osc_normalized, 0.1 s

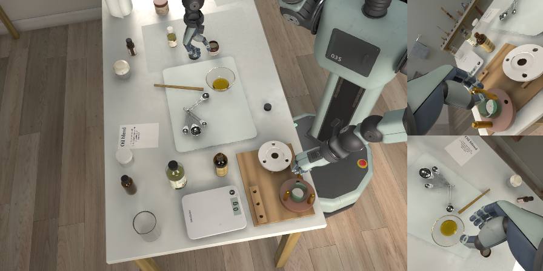R 299 -438 211, -28 49 -83, 50 -66 -56, 32, tips 13 17 104, 18 61 106, 3 61 105, -10 62 102. L 442 58 133, 3 -3 -100, -73 68 -4, 6, tips 13 -30 104, 20 -49 105, 5 -48 105, -8 -36 47. Base. Camera 977 201 1196, -36 -37 -86, -63 78 -7

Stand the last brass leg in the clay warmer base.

[0.000, 0.000, 0.000, 0.000, 0.000, 0.000, 0.20, 0.000, 0.000, 0.000, 0.000, 0.000, 0.000, 0.000, 0.000, 0.000, 0.000, 0.000, 0.000, 0.000, 0.004, -0.058, 0.000, 0.000, 0.000, 1.00, 0.005, 0.007, 0.006, 0.000, 0.000, 0.000, 0.000, 0.000, 0.000, 0.000, 0.000, 0.000, 0.000, 0.000, 0.000]
